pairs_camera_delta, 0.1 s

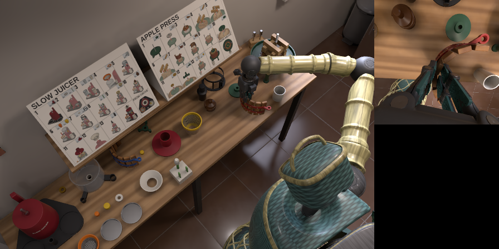R 286 -140 1693, 5 50 87, 89 -41 19, 14. Base. Camera 2323, -5 -50 -87

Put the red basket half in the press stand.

position x=+44 y=-27 z=-17 rotation rx=-0.8 ry=-6.7 rz=-11.7 grip=-13 | base forward=+0 left=+0 turn_left=+0.0
